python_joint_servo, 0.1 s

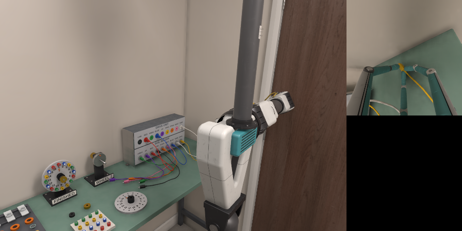R joints 60 96 -90 108 -155 53 99, 420 -695 26, 45 -59 -67, -42 53 -74, 12, tips 0 -22 199, 7 2 199, -8 2 199. Torso joints 399. Base. Camera -272 614 716, 61 -74 -29, -77 -64 2
arm.servo_j([1.052, 1.679, -1.566, 1.883, -2.697, 0.933, 1.727])
arm.gripper.move(0.012)
arm.move_thumb(0.000, -0.022, 0.199)
arm.move_index(0.007, 0.002, 0.199)
arm.move_middle(-0.008, 0.002, 0.199)
torso.move(0.399)
base.move(0.000, 0.000, 0.000)

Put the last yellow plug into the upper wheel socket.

arm.servo_j([1.091, 1.741, -1.478, 1.959, -2.586, 0.997, 1.601])
arm.gripper.move(0.018)
arm.move_index(-0.013, 0.000, 0.191)
arm.move_middle(0.014, -0.002, 0.192)
base.move(0.000, 0.000, 0.001)
